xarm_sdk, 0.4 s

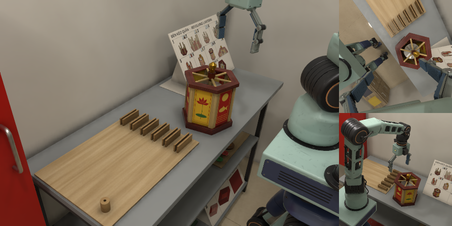R 336 -112 1167, -1 0 -100, 95 -31 -1, 138. Base. Camera -48 745 1501, 50 -67 -55, -79 -61 4
arm.set_servo_cartesian([335.7, -112.1, 1167.2, -179.3, 0.0, 72.1])
arm.set_gripper_position(849)
base.move(0.0, 0.0, 0.0)

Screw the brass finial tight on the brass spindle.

finish()
